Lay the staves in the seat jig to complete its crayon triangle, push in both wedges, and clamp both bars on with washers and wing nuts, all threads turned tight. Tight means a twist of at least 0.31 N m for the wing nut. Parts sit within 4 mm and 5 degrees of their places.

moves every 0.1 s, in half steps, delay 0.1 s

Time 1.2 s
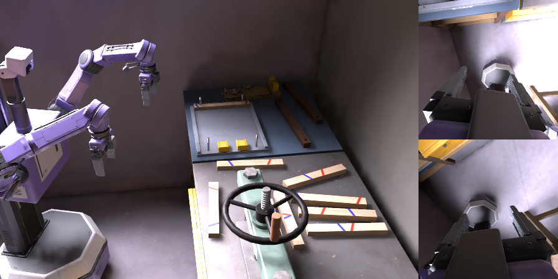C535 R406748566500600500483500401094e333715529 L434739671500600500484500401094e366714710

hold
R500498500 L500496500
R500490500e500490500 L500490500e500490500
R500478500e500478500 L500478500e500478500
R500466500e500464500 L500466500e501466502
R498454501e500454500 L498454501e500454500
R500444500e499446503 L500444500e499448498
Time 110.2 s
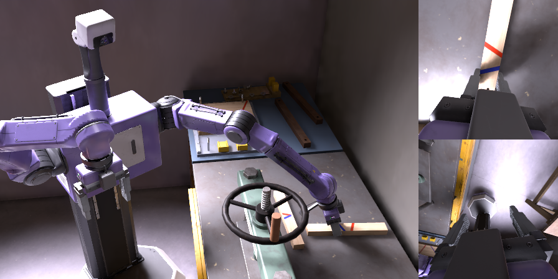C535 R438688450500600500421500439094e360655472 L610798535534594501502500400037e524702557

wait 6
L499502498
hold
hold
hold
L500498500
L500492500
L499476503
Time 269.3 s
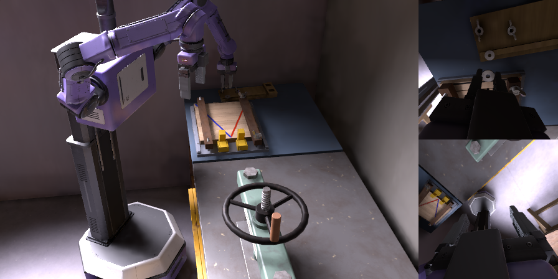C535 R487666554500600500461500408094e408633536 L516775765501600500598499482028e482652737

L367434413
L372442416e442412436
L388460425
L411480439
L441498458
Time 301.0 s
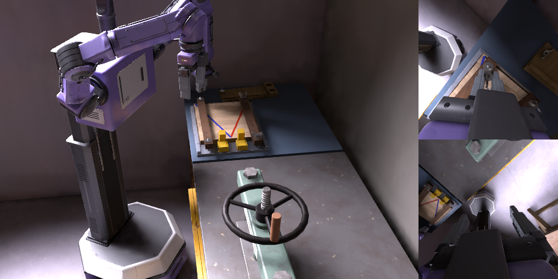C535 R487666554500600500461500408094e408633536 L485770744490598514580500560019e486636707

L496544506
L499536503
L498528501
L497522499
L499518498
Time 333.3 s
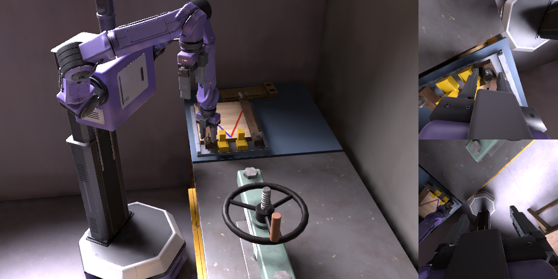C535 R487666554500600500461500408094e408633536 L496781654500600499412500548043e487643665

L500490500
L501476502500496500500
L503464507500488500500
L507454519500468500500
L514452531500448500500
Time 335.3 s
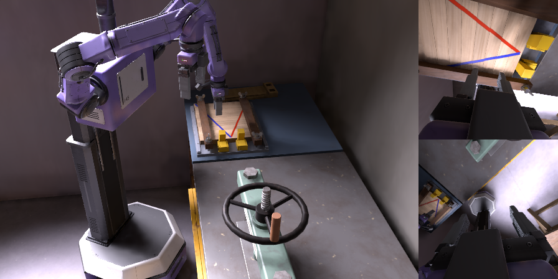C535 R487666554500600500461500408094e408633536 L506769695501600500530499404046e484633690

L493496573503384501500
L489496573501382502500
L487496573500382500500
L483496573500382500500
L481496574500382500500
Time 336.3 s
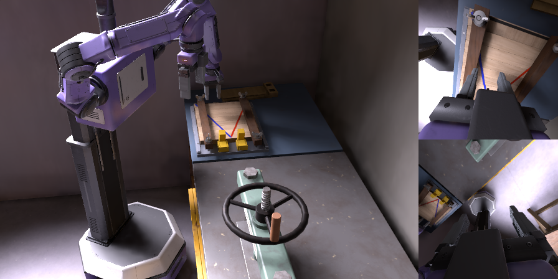C535 R487666554500600500461500408094e408633536 L500767723500600500595500530046e485634696

L463496565500382500500e509510512
L459496562500382500500e509510514
L459496562500382500500
L459500560502384499500
L458506559501388502500
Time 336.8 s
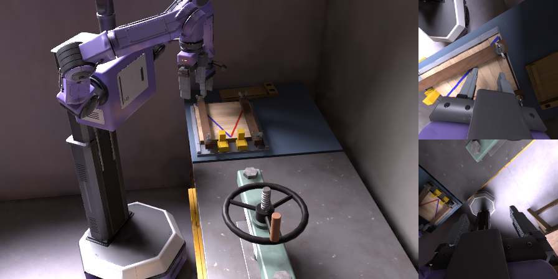C535 R487666554500600500461500408094e408633536 L492767735500600499543501591046e487636699

L461516551501402502500
L469522542501418502500
L478526527502444499500
L487524518502466499500
L494518507
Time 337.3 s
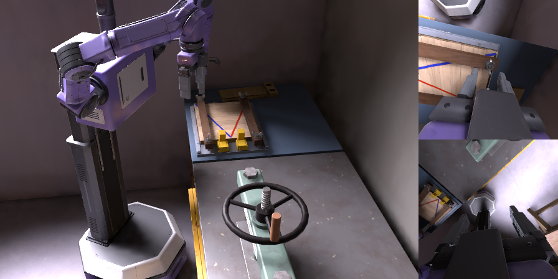C535 R487666554500600500461500408094e408633536 L485771745500600500482500598046e489640708

hold
L500504500
L500502500
hold
hold
hold
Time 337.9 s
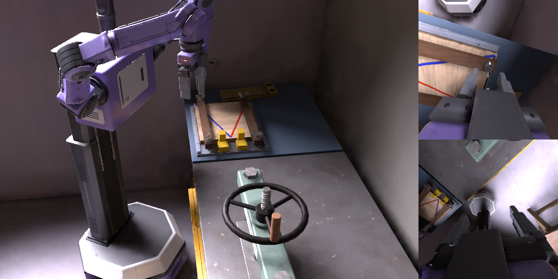C535 R487666554500600500461500408094e408633536 L485772745500600500480500598046e490641709

L500508500500496500500
L500518500500494500500
L498534501500492500500
L498544501500492500500e509528541
L498544501
L500536500
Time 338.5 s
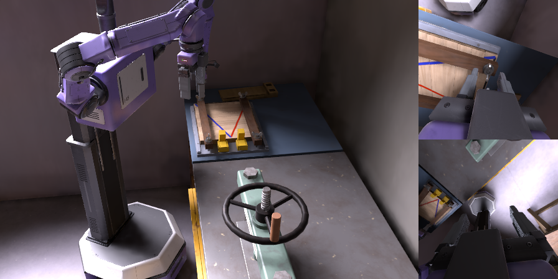C535 R487666554500600500461500408094e408633536 L485776745500600500476500597046e490644714

hold
hold
hold
L500500500500500500460
L500500500500500500460
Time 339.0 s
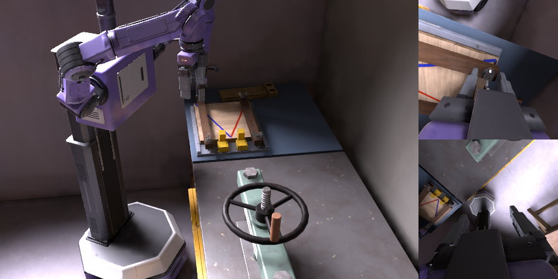C535 R487666554500600500461500408094e408633536 L485781745500600500475500597045e491647718

L500500500500500500469
L500500500
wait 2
L500500500498526501500
L500500500498556501500
L500500500498594501500
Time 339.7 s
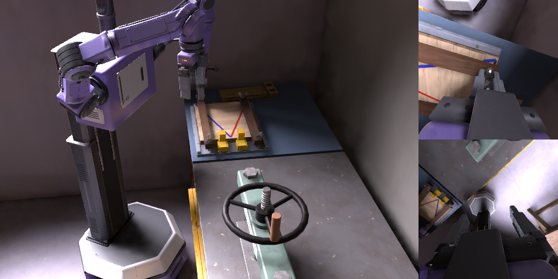C535 R487666554500600500461500408094e408633536 L485781745500600500485500599019e491647718

L500500500498618501500e489496515
L500500500497632499500e486494518
L500500500497638499500
L500500500498640501500
L501500502498640501500
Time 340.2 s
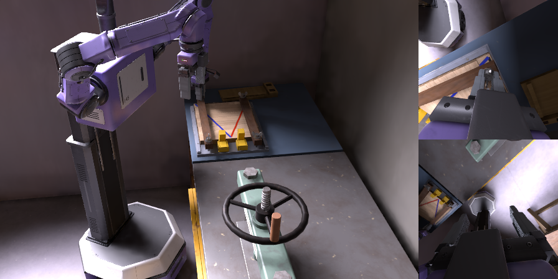C535 R487666554500600500461500408094e408633536 L485781745500600500565500576019e488645722

L501500502498642501500
L501500502498636501500
L501500502498608501500
L501500502500576500500
L501500502500550500500
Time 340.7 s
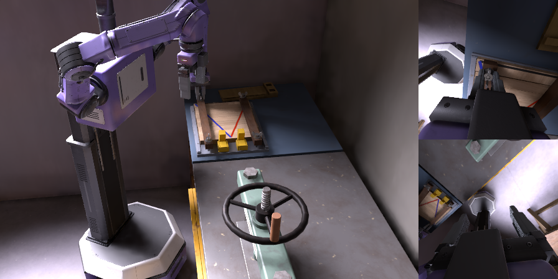C535 R487666554500600500461500408094e408633536 L485781745500600500600500510020e483644727

L502500499500538500500
L500500500500534500500
L500500500500536500500
L501500502500548500500
L500500500500566500500
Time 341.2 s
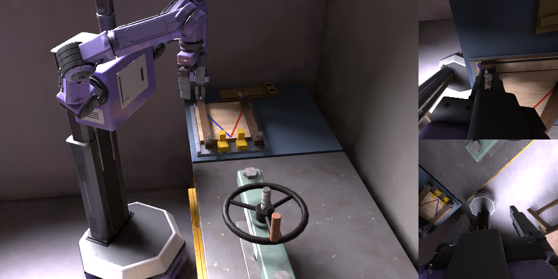C535 R487666554500600500461500408094e408633536 L485781745500600500598500480018e481644729

L500500500500582500500
L500500500500586500500
L500500500500574500500
L500500500500558500500
L500500500500496500500
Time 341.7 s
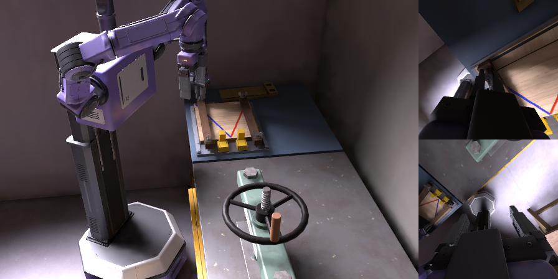C535 R487666554500600500461500408094e408633536 L485781745500600500580500440018e479643731

hold
hold
hold
hold
L500500500500492500525
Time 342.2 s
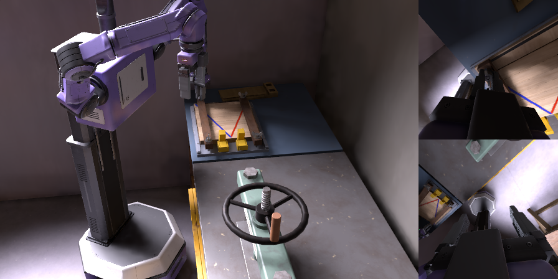C535 R487666554500600500461500408094e408633536 L485781745500600500581500442018e479643731

hold
L500500500500494500500
hold
hold
hold
L500496500
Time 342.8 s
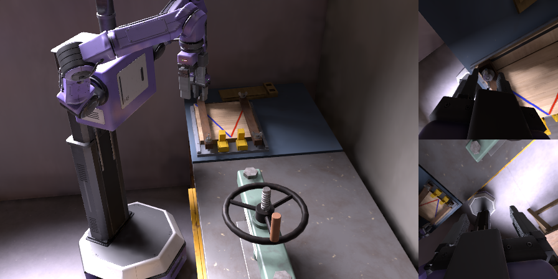C535 R487666554500600500461500408094e408633536 L485781745500600500583500444043e479643731

L499490498
L499478498500502500500
L500464500500506500500
L498444501500518500500
L500430500500534500500
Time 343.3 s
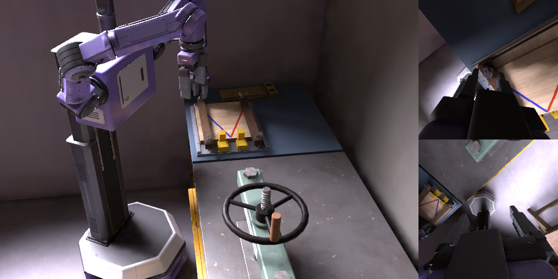C535 R487666554500600500461500408094e408633536 L485776745500600500581500441043e479639727

L500418500500558500500
L500412500500578500500
L498412501500594500500
L498416501500602500540e448448442
L497424499499600503540e457458442
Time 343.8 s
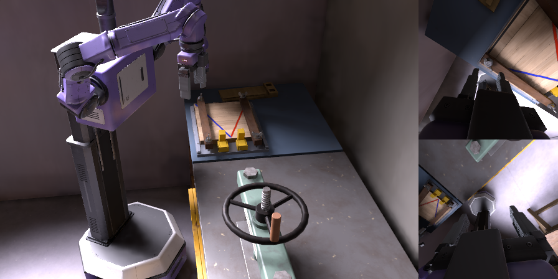C535 R487666554500600500461500408094e408633536 L485761745501600500548500412044e473629716

L498432501499590503536e472468438
L500448500499570503500e486480445
L502464499500548500500e495488457
L500480500500528500500e499494475
L500492500e501498487
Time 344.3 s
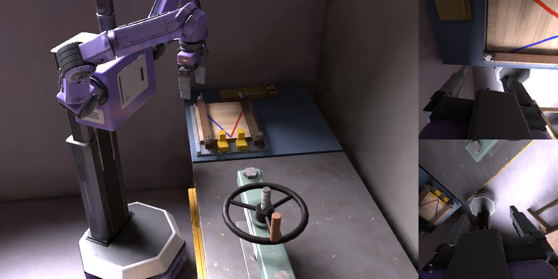C535 R487666554500600500461500408094e408633536 L485749745500600500496500400094e467623705

hold
hold
hold
hold
hold
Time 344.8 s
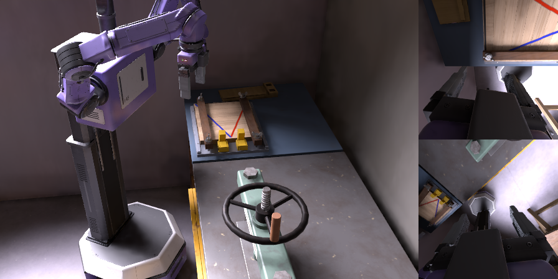C535 R487666554500600500461500408094e408633536 L485749745500600500493500400094e467623704

hold
hold
hold
hold
hold
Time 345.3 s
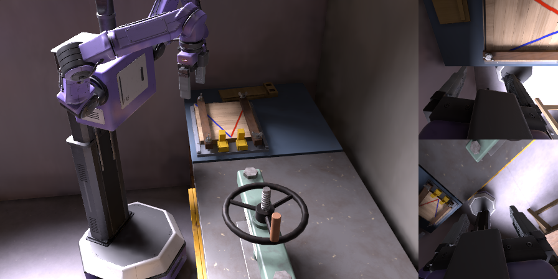C535 R487666554500600500461500408094e408633536 L485749745500600500493500400094e467623704

done
